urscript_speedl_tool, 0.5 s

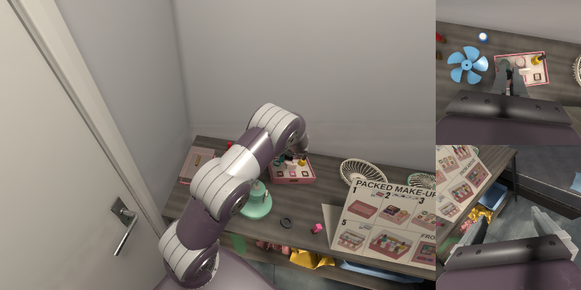R 497 547 -161, 68 65 36, 47 0 -88, 94. L 294 634 566, 15 82 55, 96 1 -27, 13. Base. Head 42 46. Camera 809, 0 72 69, 100 0 0

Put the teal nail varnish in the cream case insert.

speedl(in_tool([0.000, 0.000, 0.000, 0.00, 0.00, 0.00]), a=5) # right
rq_move(0) # right
speedl(in_tool([0.033, -0.005, 0.050, 0.00, 0.00, -0.01]), a=5) # left
rq_move(255) # left
set_base([0.000, 0.000, 0.000])
set_head([0.00, 0.00])
